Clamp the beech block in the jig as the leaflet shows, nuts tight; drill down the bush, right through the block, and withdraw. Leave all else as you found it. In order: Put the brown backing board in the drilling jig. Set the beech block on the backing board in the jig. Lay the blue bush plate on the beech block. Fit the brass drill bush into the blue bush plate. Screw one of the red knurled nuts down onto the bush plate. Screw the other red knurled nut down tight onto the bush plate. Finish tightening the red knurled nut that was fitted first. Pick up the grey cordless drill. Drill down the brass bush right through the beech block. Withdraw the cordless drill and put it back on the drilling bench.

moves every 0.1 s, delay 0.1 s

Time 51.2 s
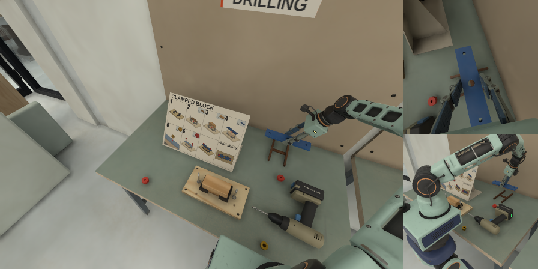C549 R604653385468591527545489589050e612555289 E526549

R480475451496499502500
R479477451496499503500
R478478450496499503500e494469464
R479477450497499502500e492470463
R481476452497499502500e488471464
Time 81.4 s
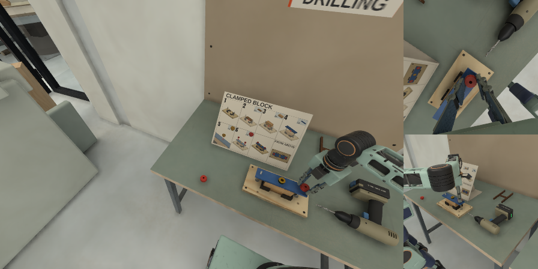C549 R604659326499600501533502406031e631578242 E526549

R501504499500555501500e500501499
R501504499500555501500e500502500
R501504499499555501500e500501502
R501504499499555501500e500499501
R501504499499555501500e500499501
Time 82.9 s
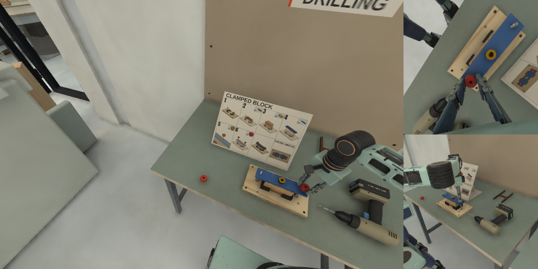C549 R604659326499600501464498593031e630575242 E526549

R501503499499555500500e500498501
R501503499500555501500
R501503499500556501500e500500499
R501503499499551500500
R501503499499532500500
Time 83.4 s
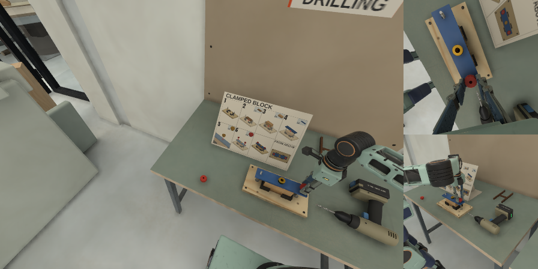C549 R604659326499600502563499578031e630574242 E526549

hold
hold
hold
R501503499500501500515
hold
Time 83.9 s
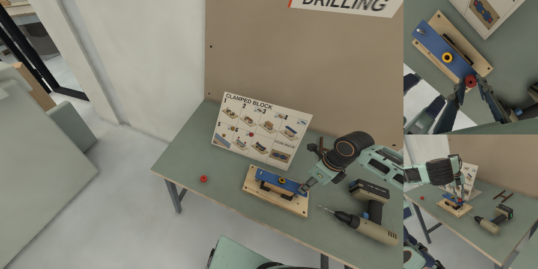C549 R604659326499600502582500557031e630573242 E526549

hold
hold
hold
hold
R500500500500487500500e500504501
R500500500500465500500e500506501
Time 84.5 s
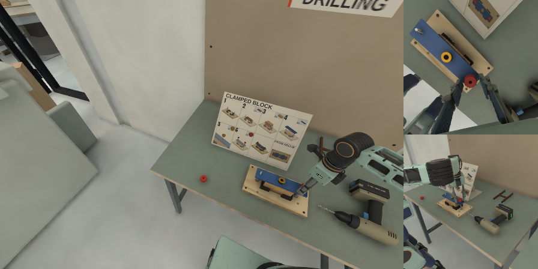C549 R604660326499600501582500557046e630573242 E526549

R500500500500451500500e500505501
R500500500500446499500e501504499
R500500500500445499500
R500500500500445499500e500502501
R500500500500446499500
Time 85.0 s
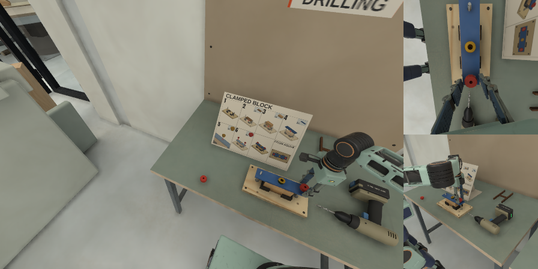C549 R604660326499600501509499600046e630575242 E526549

R500500500500446500500e500503500
R500500500500445500500e500505501
R500500500500445499500e500503501
R500500500500445499500e500501501
R500500500500446500500e500502501
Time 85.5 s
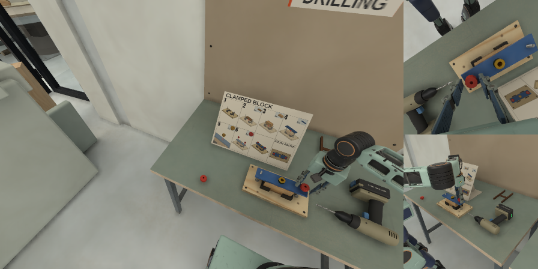C549 R604659326499600501419499558046e630576242 E526549

R500500500500446500500e500502501
R500500500500446499500e500502501
R500500500500445499500e500502501
R500500500500445499500e501503498
R500500500500446500500
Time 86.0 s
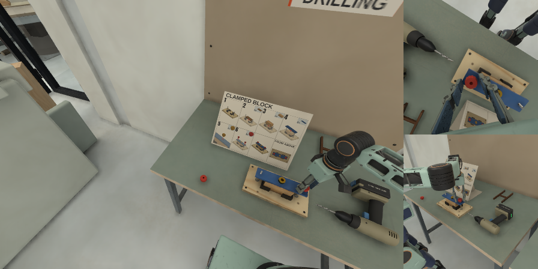C549 R604659326499600501409500458046e630577242 E526549

R500501500500446500500e500501500
R500500500500445499500e500503500
R500499500501445499500e500502498
R500500500500446500500e500500500
R500501500500446499500e500503501
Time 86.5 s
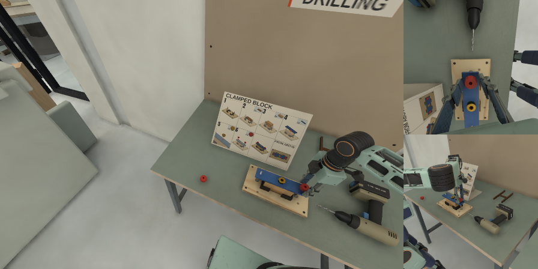C549 R604660326499600501490501400046e630578242 E526549

R500500500500445499500
R500500500500446500500e500501500
R500500500500445500500e500502500
R500500500500446499500e500501500
R500500500501446499500e500502499
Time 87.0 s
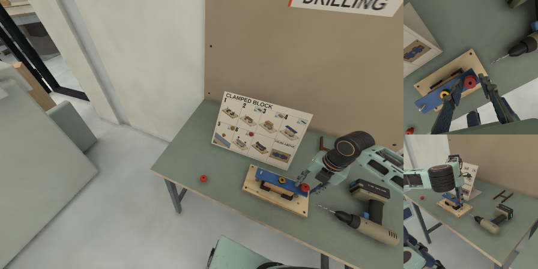C549 R604659326499600501581501442046e630579242 E526549

R500500500500446500500e500501500
R500500500500458500475
R500500500500480500500
hold
hold
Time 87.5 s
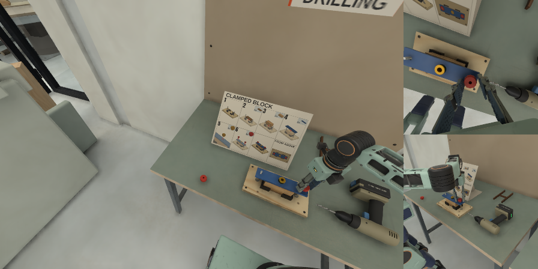C549 R604659326499600501598501518035e630578242 E526549

hold
hold
R501500500500513500500e500502500
R501500500500535500500e500502500
R501500500500551500500e500500500
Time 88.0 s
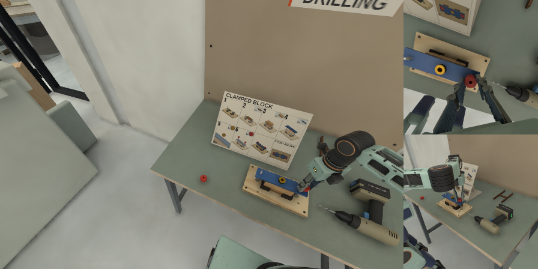C549 R604659326499600501599501511031e631578242 E526549

R501500500500555500500e500501501
R501500500500555500500
R502500500500555501500e500498499
R502500500500556501500e500501499
R502500500500556501500e500500499
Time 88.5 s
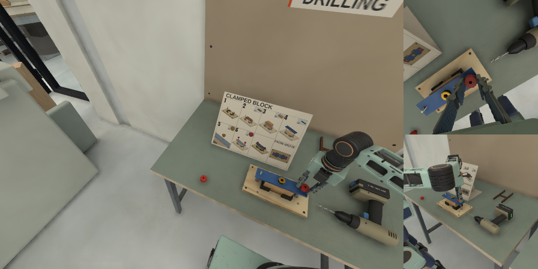C549 R604660326499600501563501423031e631579242 E526549

R502500500500556500500e500499500
R502500499500557500500
R502500499500556500500e500499499
R502500499500556500500
R502500499500556501500e500500498
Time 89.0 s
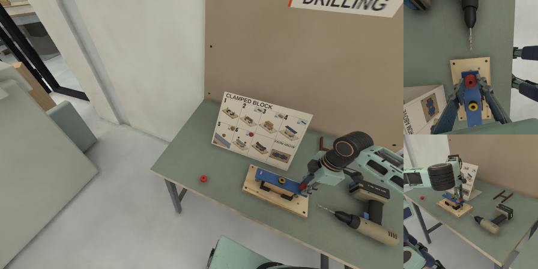C549 R604660326499600501464501407031e631578242 E526549

R502500499500556501500
R502499498500556500500e500499498
R502499498499556500500
R501499499499556501500e500497500
R501499499499556501500e500499500
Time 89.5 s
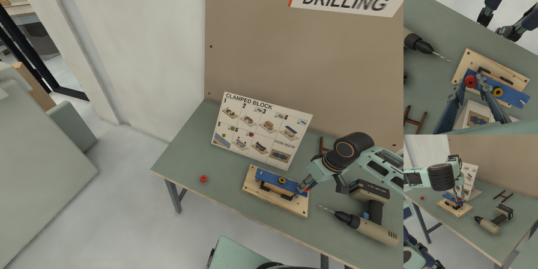C549 R604660326499600502401499484031e630577241 E526549

R501499500500556500500e500499500
R502499500500555500500
R502499500500556501500e500498499
R502499500500556501500
R502499500500556501500e500498498
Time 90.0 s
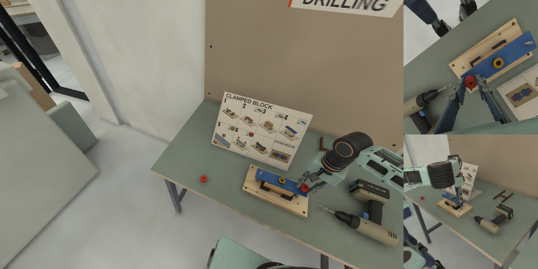C549 R604660326499600501437499577030e630576242 E526549

R502499500500556500500e500499499
R502499499500556500500
R502499499500556500500e500497498
R502499499500556500500
R502499499500556501500e500498497
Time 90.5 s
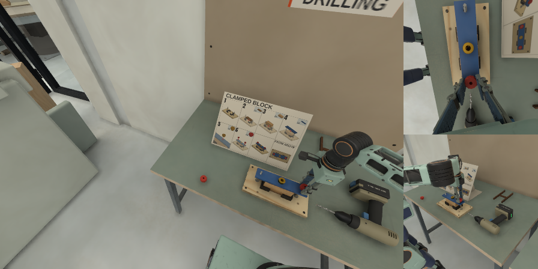C549 R604660326499600501535499593029e630575242 E526549

R502499498500543500500
R502499498500522500500
hold
hold
R502499498499500500516
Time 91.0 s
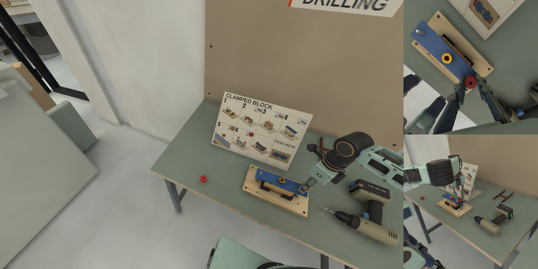C549 R604660326499600502582500557029e630573242 E526549

hold
hold
hold
R499500500500497499500
R500500500500477499500e501503498
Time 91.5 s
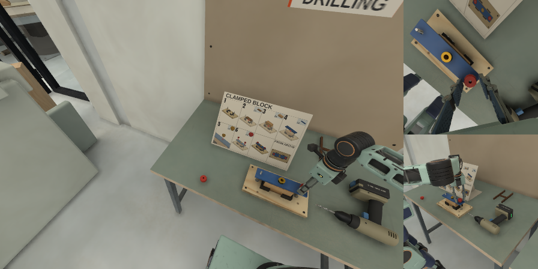C549 R604660326499600501582501557046e630573242 E526549

R500500500500456500500
R500500500500447500500e500503500
R500500500500446499500e501507498
R500500500500446499500
R500500501500446500500e500501501
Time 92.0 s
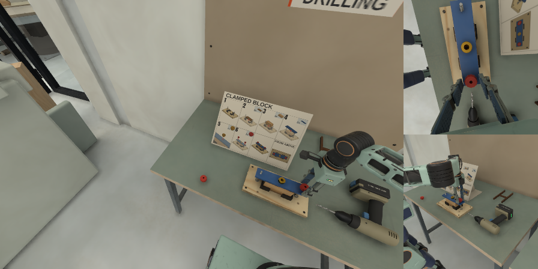C549 R604660326499600501520499598046e630575242 E526549

R500500501500445500500e501504498
R500500500500445500500
R500500500500446499500e500501501
R500501500500446499500e500504500
R500500500500446500500e500503500
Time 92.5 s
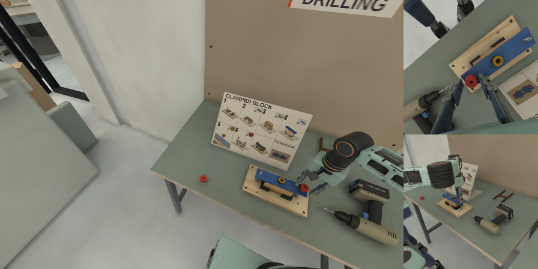C549 R604660326499600501425499566046e630576242 E526549

R500499500500445500500e500502500
R500500500500446499500e500502501
R500501500500446499500e500502501
R500500500500445500500e500501501
R500500500500445500500e500501500
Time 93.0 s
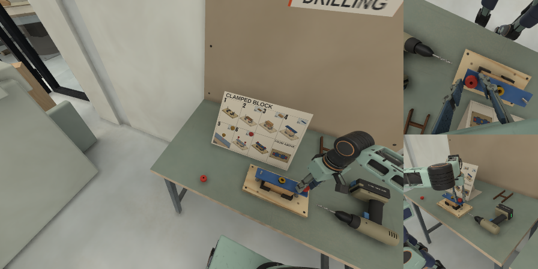C549 R604659326499600501405500469046e630577242 E526549

R500500500501445499500e500503499
R500500500501445499500
R500500500500446499500e500501501
R500500500500446499500e500503501
R500500501500446500500e500504502
